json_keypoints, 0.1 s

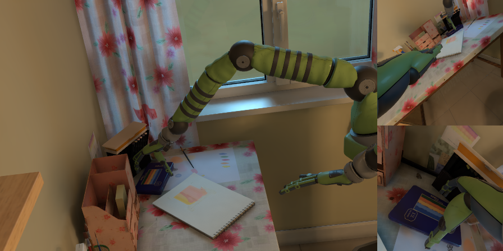R 504 -876 41, 4 -8 -100, 49 -87 9, 118, tips 15 -27 141, 23 111 144, 6 110 144. L 385 -188 119, 10 -19 -98, -47 86 -21, 31, tips 63 -122 85, 27 -162 112, 4 -174 118. Camera 1421 436 1125, -57 -66 -49, -70 70 -14
{"right": {"points": [498.4, -866.2, 160.1, 470.0, -816.1, 34.2, 537.2, -936.1, 47.1], "thumb": [14.9, -27.3, 141.0], "index": [23.1, 110.7, 144.0], "middle": [6.3, 110.0, 143.9]}, "left": {"points": [373.4, -165.7, 236.8, 373.0, -166.1, 114.1, 397.1, -209.8, 124.8], "thumb": [62.6, -122.1, 84.8], "index": [27.1, -162.4, 112.2], "middle": [4.1, -173.9, 118.4]}}

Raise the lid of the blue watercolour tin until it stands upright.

{"right": {"points": [492.7, -850.8, 167.4, 472.9, -816.0, 34.9, 538.5, -933.3, 66.1], "thumb": [15.2, -26.6, 142.0], "middle": [6.2, 109.3, 143.9]}, "left": {"points": [373.4, -165.6, 236.8, 373.0, -165.9, 114.1, 397.3, -209.9, 124.8], "thumb": [62.4, -122.2, 84.8], "index": [27.0, -162.5, 112.2], "middle": [4.0, -174.1, 118.1]}}
